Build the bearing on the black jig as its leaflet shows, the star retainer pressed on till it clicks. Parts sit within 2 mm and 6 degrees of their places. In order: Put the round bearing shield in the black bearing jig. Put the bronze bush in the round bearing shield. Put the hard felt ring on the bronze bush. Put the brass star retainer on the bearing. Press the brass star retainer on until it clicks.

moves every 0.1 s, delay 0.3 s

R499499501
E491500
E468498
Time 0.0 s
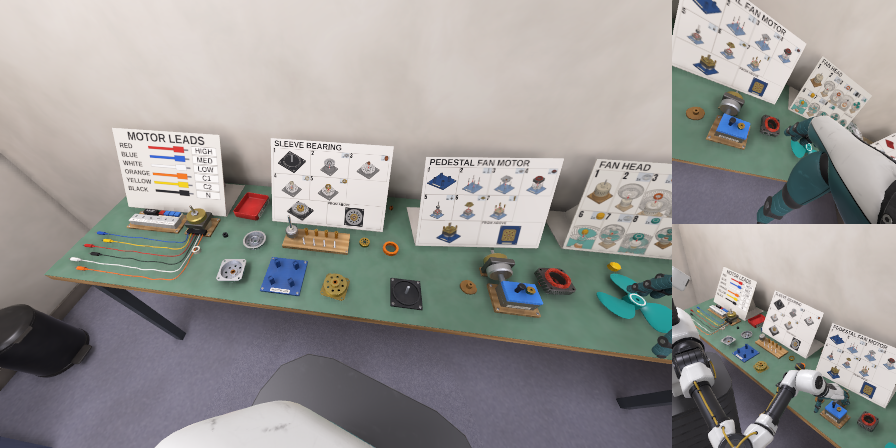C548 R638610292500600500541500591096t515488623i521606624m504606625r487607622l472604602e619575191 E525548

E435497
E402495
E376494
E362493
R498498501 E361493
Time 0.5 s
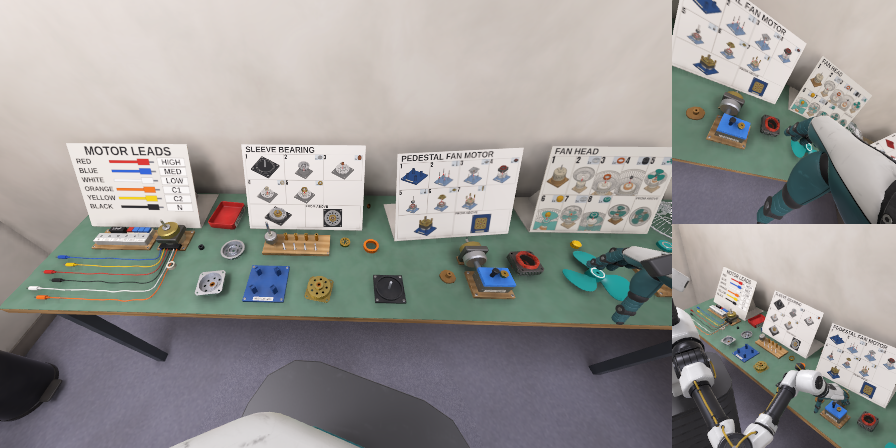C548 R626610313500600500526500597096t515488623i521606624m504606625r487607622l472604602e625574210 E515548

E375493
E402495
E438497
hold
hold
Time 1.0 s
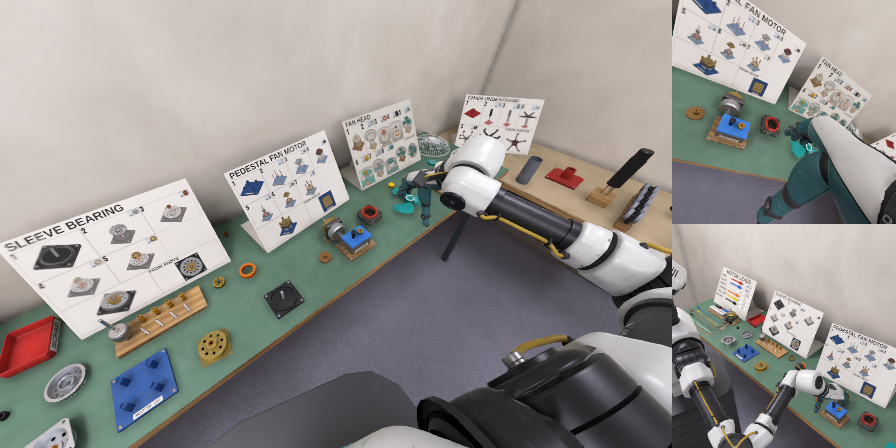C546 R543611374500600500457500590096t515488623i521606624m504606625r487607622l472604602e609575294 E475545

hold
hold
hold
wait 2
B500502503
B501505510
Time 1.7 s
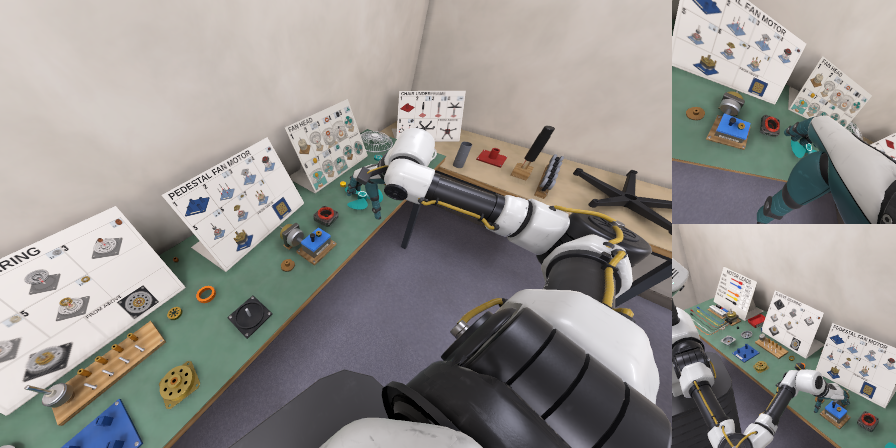C546 R520611378500600500443500582096t515488623i521606624m504606625r487607622l472604602e598575310 E466545

B501510520
B502515529
B502519536
B502523544
B502527552
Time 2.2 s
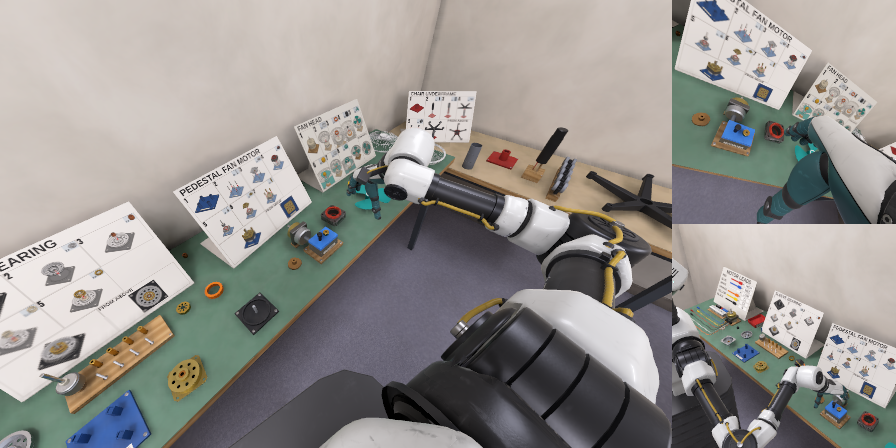C546 R519611378499600500444500583096t515488623i521606624m504606625r487607622l472604602e598575308 E466545

B503531559
B503534565
B502537570
B502539574
B502541579
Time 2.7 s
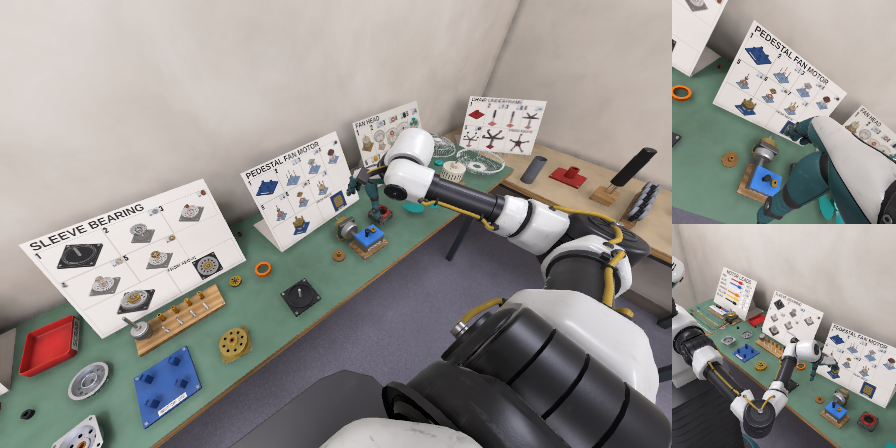C546 R519611378500600500443500582096t515488623i521606624m504606625r487607622l472604602e600575308 E466545

B503542581
B503543582
B502543583
B502542582
B502542582
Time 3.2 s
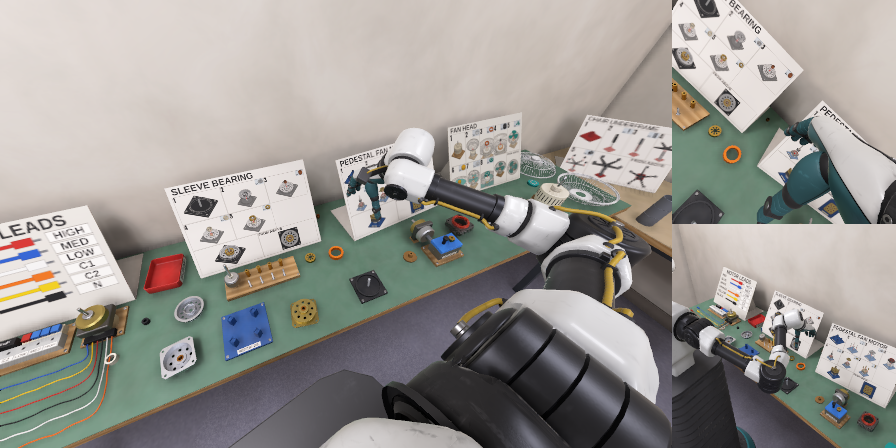C546 R520611378500600500443500582096t515488623i521606624m504606625r487607622l472604602e597575309 E466545

B503541579
B503539574
B502537571
B502535566
B502531560
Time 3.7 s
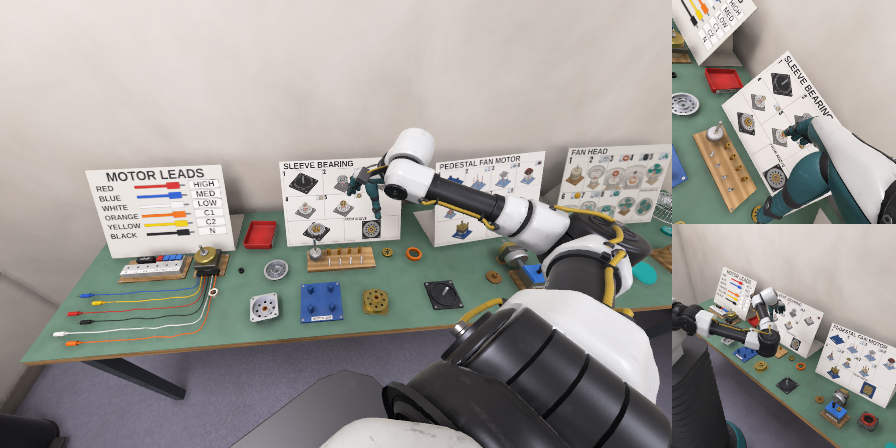C546 R520611378500600500443500582096t515488623i521606624m504606625r487607622l472604602e602575308 E466545

B502527553
B502524546
B502520538
B502515529
B501511520
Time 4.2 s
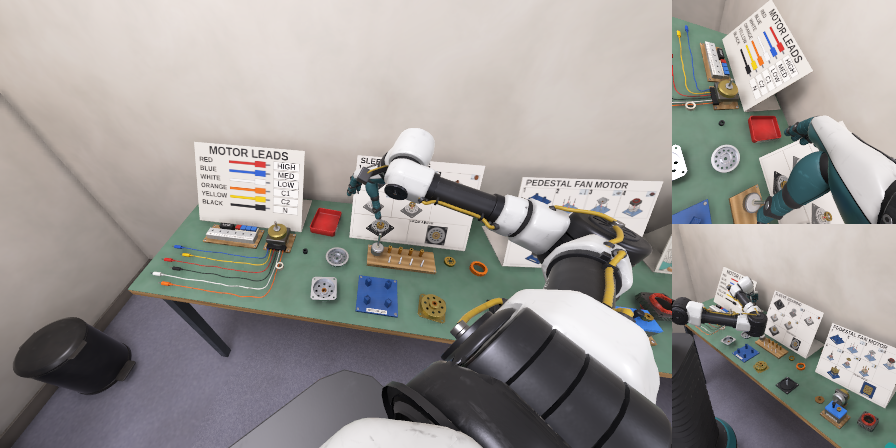C546 R520611378500600500443500582096t515488623i521606624m504606625r487607622l472604602e601575308 E466545

B501506512
hold
hold
hold
hold
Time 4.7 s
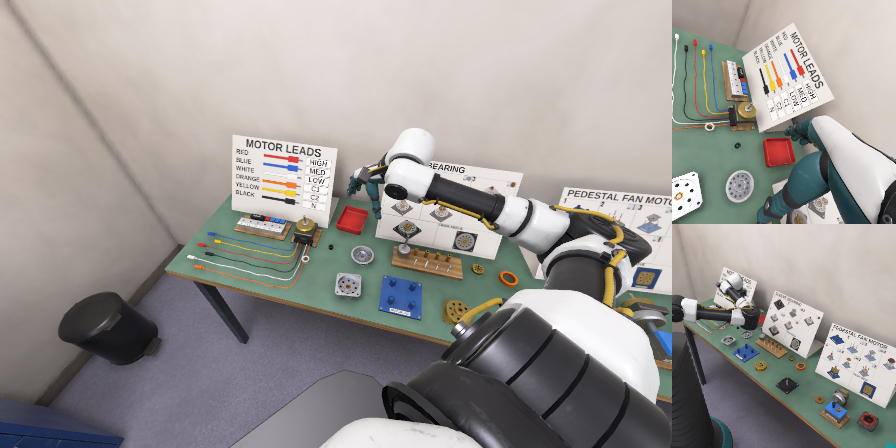C545 R520611379500600500443500582096t515488623i521606624m504606625r487607622l472604602e599575310 E466545

hold
hold
hold
hold
hold
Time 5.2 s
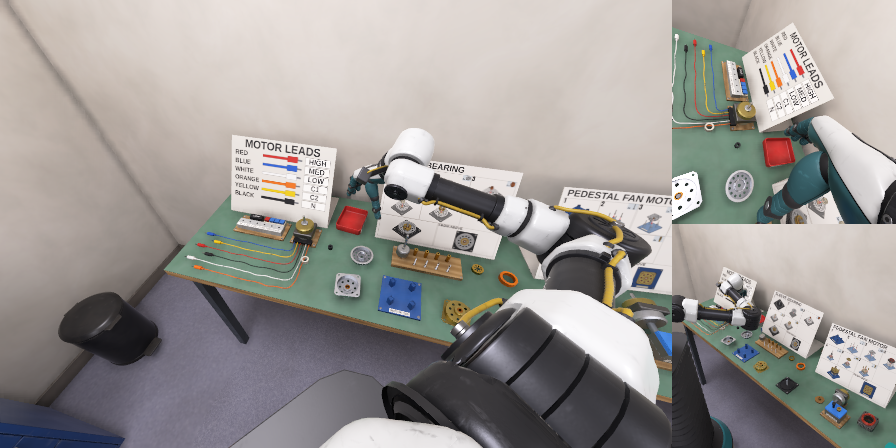C546 R520611378500600500444500583096t515488623i521606624m504606625r487607622l472604602e597575310 E466545

hold
Ri501500500m501500500r500484501l500495502
Ri502500500r500456492l502471507
Ri502500500m502500500r502439465l506443491
Rr503454448l507443463
Rr502481459l504470455
Rl500494469
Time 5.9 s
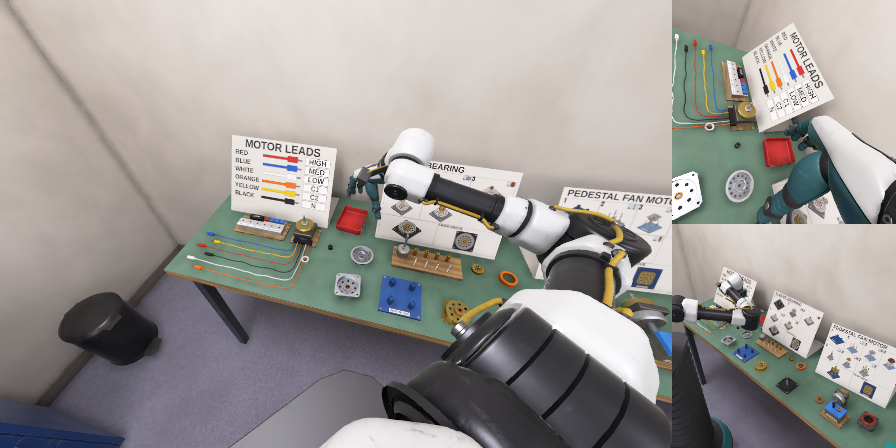C546 R520611378500600500443500583096t515488623i522605624m505606625r487585622l472593607e598575310 E466545

Rl500500491
Rt500503501i500496501m500496500r500501496l501500496
R499505500500499500500t500507502i500494502r500500497l501500497
R499514500500497500500t500502501i500497501m500498500r500500498
R501529500500494500500t500509502i500495501m500495500r500500499
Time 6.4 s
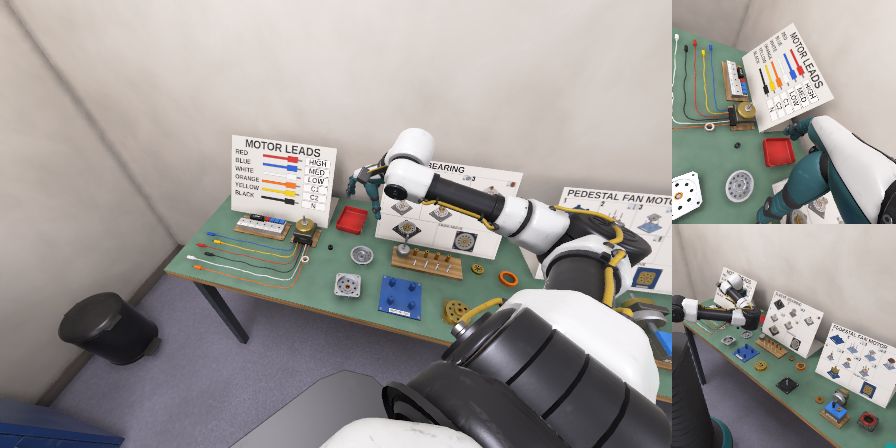C546 R520611378500600500443500583096t515488623i523606624m506606625r490540569l478539562e598575310 E466545

R502541500500491500500t499500500i501500500m500498500
R504550500500489500500t500499500
R504554500500487500500t500497499m500501500
R505555500501486500500
R505554500501484500500
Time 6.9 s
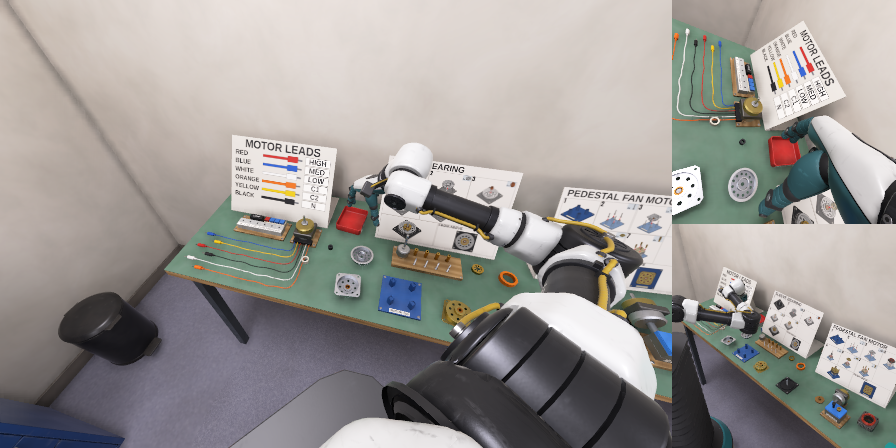C546 R521621378500600500437500578089t515495625i523599626m506600625r490540566l479539559e597582307 E466545

R507545500500482499500
R507533500500481499500
R507523500501481500500
R506520500501483500500
R504518500500488500500
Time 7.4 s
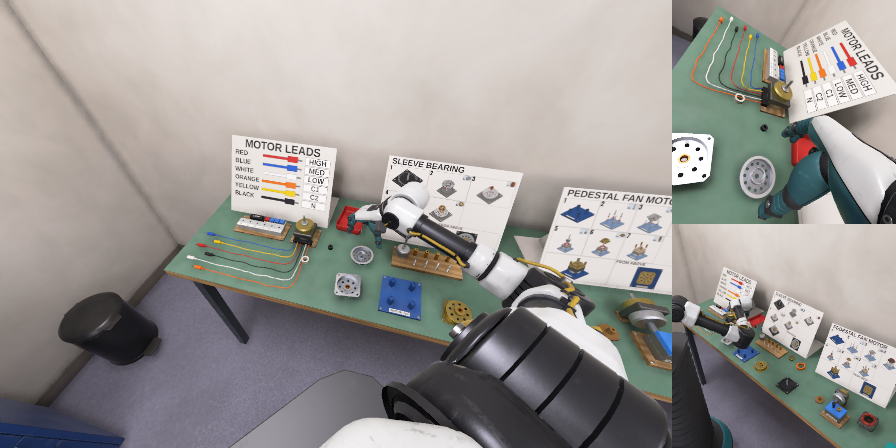C546 R523646379500600500422500562093t515493624i524601626m506601625r490540566l479539559e590601300 E466545

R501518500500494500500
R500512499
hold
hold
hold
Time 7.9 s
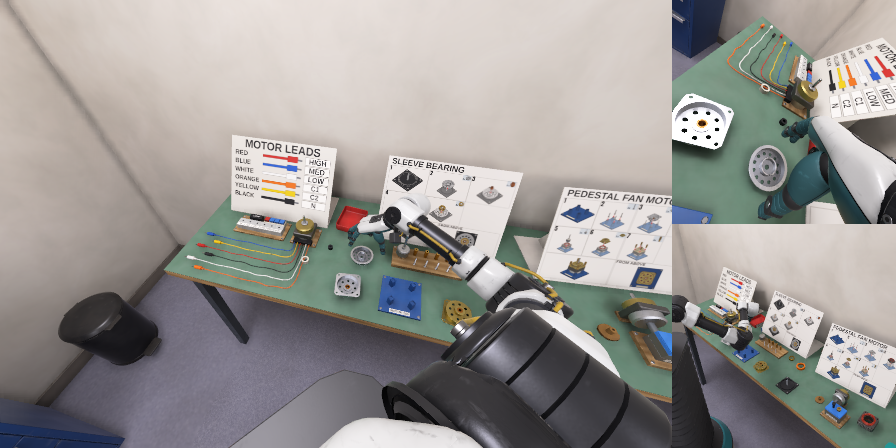C546 R527659379500600500408500539094t515492624i524601626m506601625r490540566l479539559e585606300 E466545

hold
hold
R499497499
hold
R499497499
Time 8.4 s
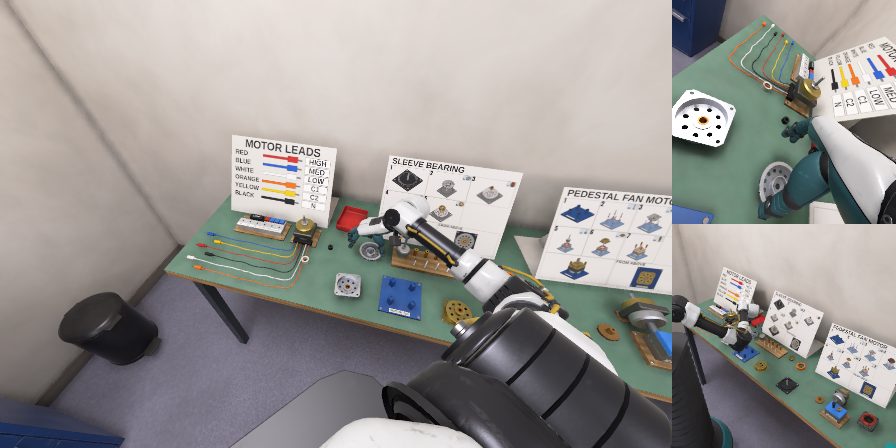C546 R527661379500600500408500538094t515492624i524601626m506601625r490540566l479539559e585607300 E466545

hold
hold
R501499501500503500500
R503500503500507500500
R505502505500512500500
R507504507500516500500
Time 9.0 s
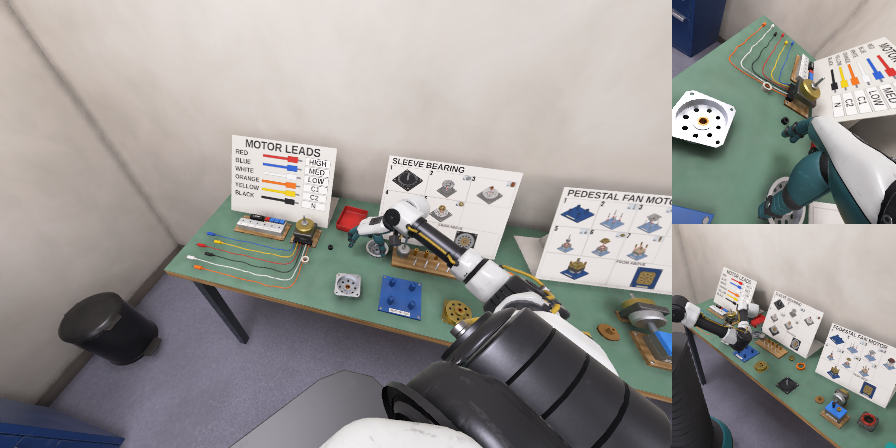C546 R527660379500600500408500539094t515492624i524601626m506601625r490540566l479539559e585606300 E466545

R508505508500518500500
R509505510500520500500
R509505510501520500500
R510505510501520499500
R510505510500520499500
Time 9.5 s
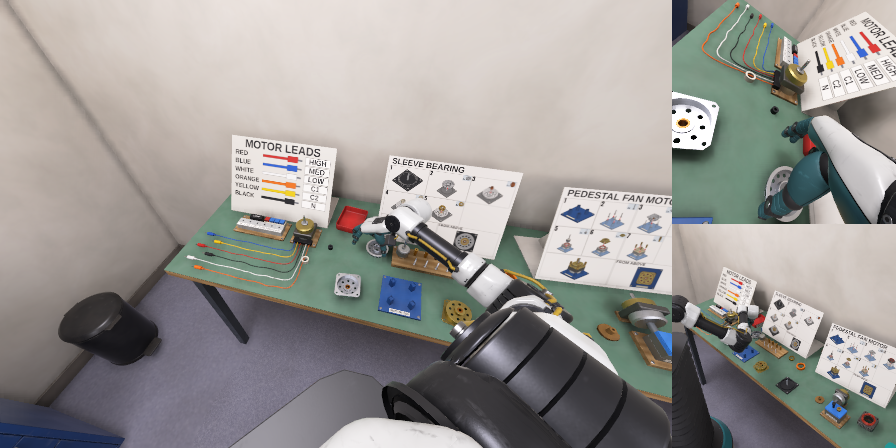C546 R530662382500600500418500557094t515492624i524601626m506601625r490540566l479539559e585607298 E466545

R510505510500521500500
R509504509500520500500
R508504508501518499500
R506503507501513499500
R503502504500509500500
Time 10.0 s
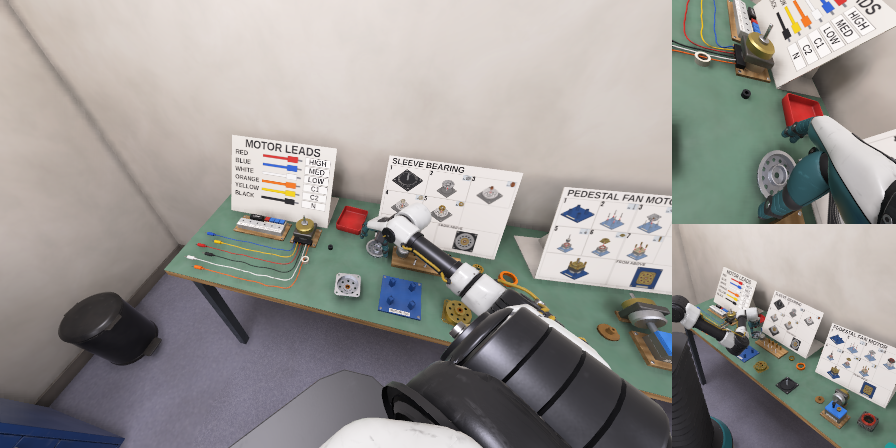C546 R535665388500600500443500582094t515492624i524601626m506601625r490540566l479539559e583611296 E466545

R502499502
hold
hold
R499499499
hold
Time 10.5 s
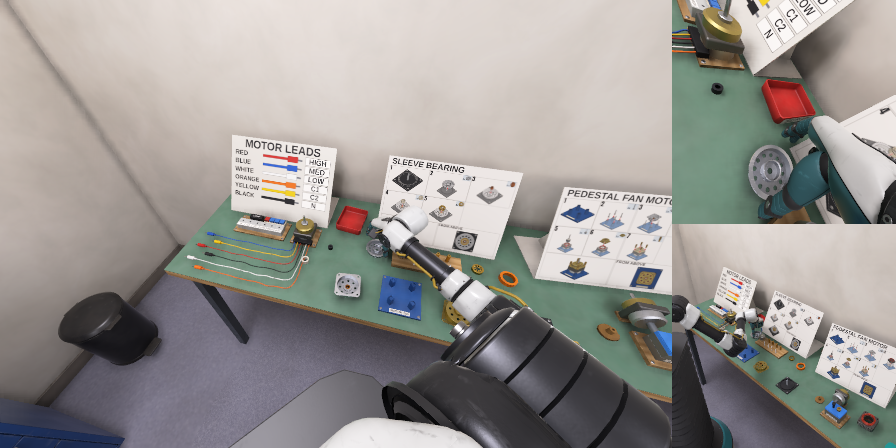C546 R538667391499600500461500592094t515492624i524601626m506601625r490540566l479539559e579615295 E466545

R499502499t500504501m500499500
R500508498t500506501i499499500m500498500r500501498l500501498
R500514498t500502501i499501500m500499500r500501500l500501500
R500515498t500503500i500499500m500498500r500500499l500500499
R499511499t500498499i500501499m501500500r500500501l500500501
R499505499
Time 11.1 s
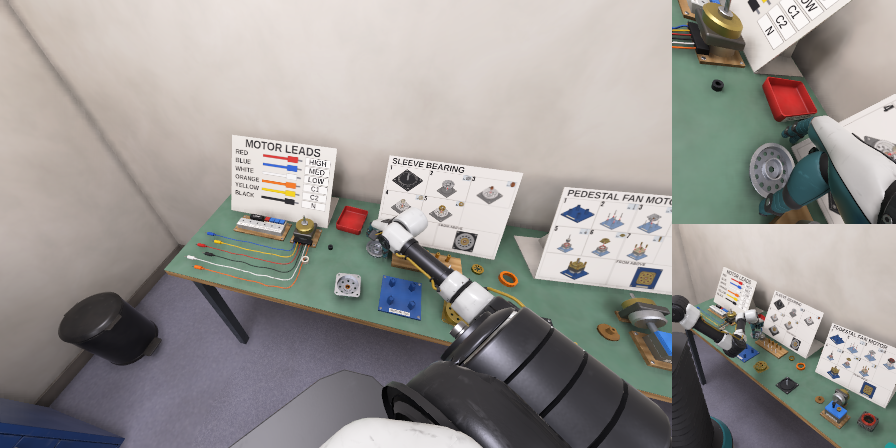C546 R538670390500600500461500592088t515497625i524600626m506600625r490541565l479539558e579615294 E466545

Ri500499499r500500501
Ri500498500
Rt500512500i500488500m499488500
Ri500486500
Rt500511500i500488500m500488500
Rt500501501i500501501m500502500
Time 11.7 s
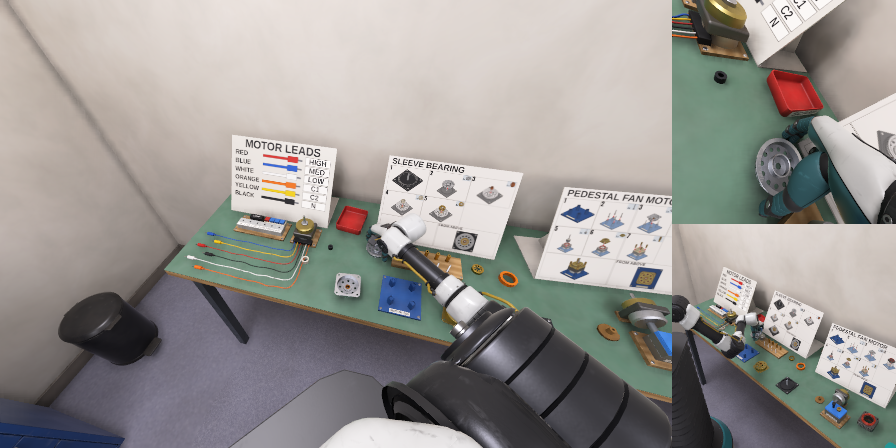C546 R538674390500600500461500592090t515495624i523599625m507599625r490540566l478540559e576618293 E466545

Rr500500497l501500498
Rt500505500i500498500m500500499
Rt500506500i500495500m500497500r500500497l500500497
Rr500501498
Rr500501498l500500498
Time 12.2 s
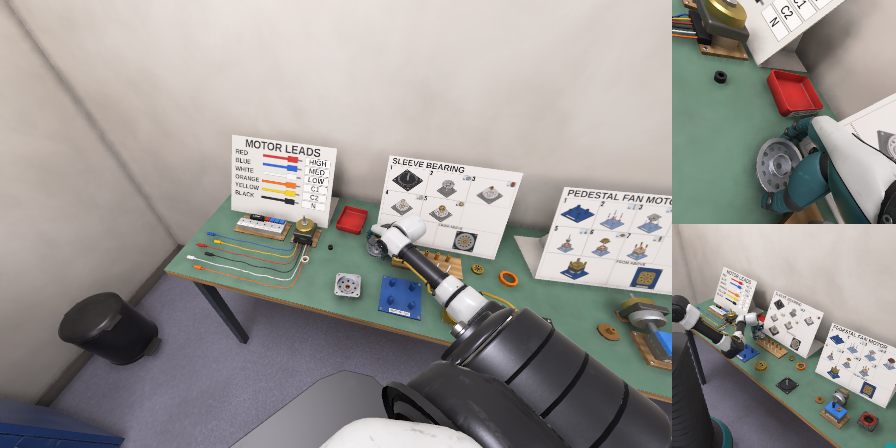C546 R538674390500600500461500592074t515502625i524592626m506591625r490540565l479540559e576618293 E466545

R499497499
R499490499t501504500
R499482499
R498470497500498499500
R494462493500495499500
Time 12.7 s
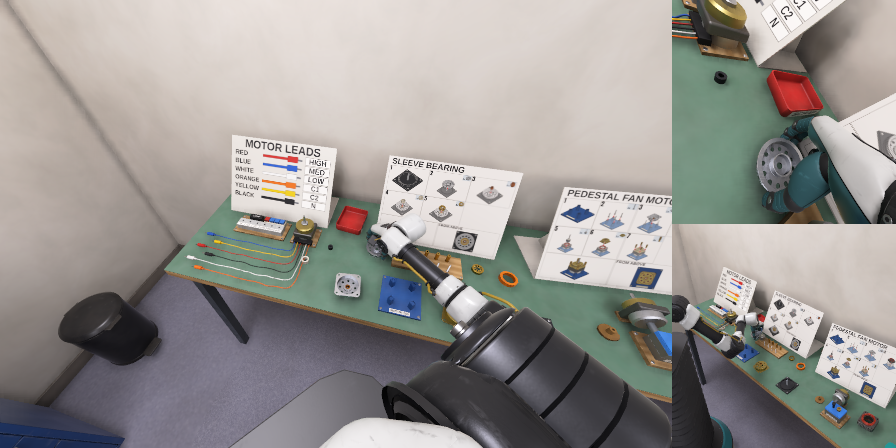C546 R538674390500600500461500592072t515503625i524590626m506590625r490541561l478540555e576618293 E466545

R487465485500490500500
R481476478500485500500
R477483474500482500500
R476485473500481500500
R477486473499481500500
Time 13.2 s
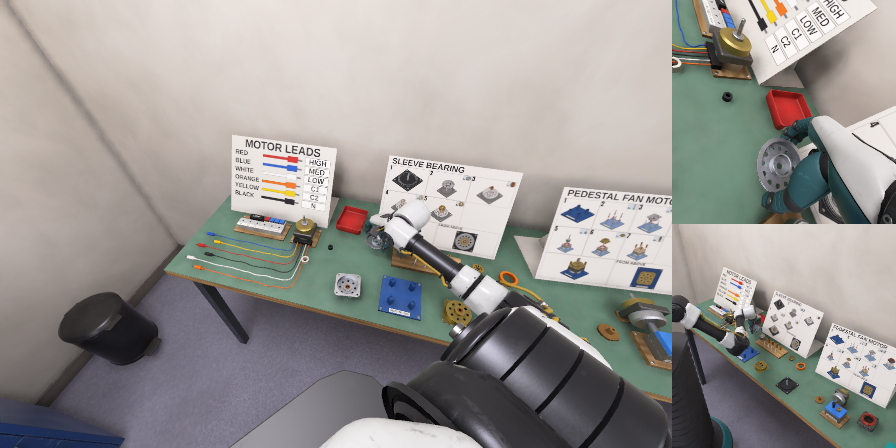C546 R535660386500600500453500588072t515503624i524590626m506589626r490541561l479540555e584611295 E466545

R477487474499481500500
R478487476500482501500
R480488478500484501500
R485490484500488500500
R489493489499492500500
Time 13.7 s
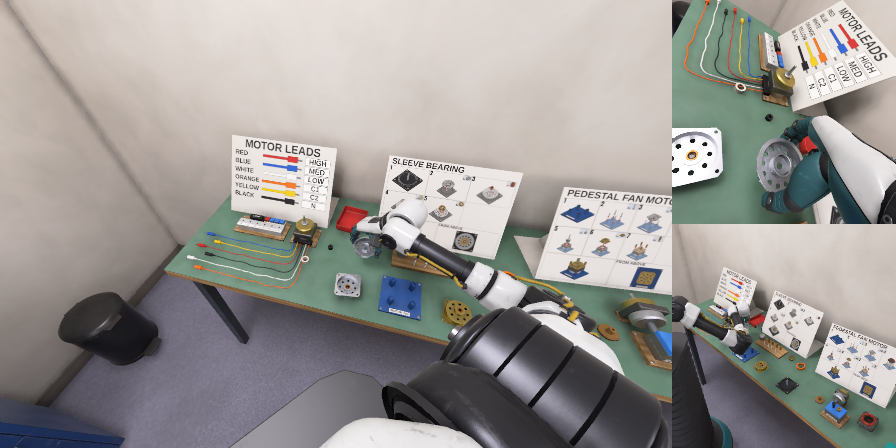C546 R524653374501600500427500568072t515503624i524590626m506589626r490541561l479540555e591605294 E466545

R494496494
hold
hold
hold
hold
